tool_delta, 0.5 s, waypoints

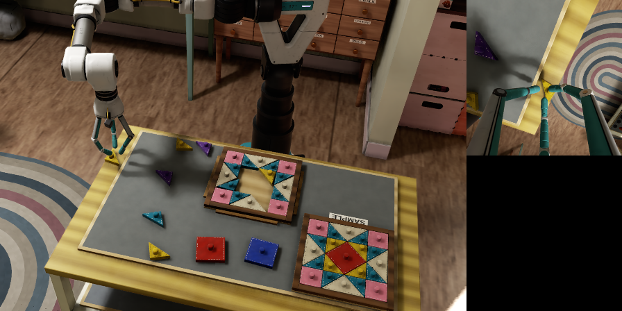R -300 1121 1182, 1 100 0, -94 1 34, 22, tips 0 -17 199, 15 8 199, -15 9 200. Base. Camera 1992, 3 69 72, 100 -5 0

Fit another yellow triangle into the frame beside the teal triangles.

R501516529499500495499t500499500i501501500m499500500 B500500500
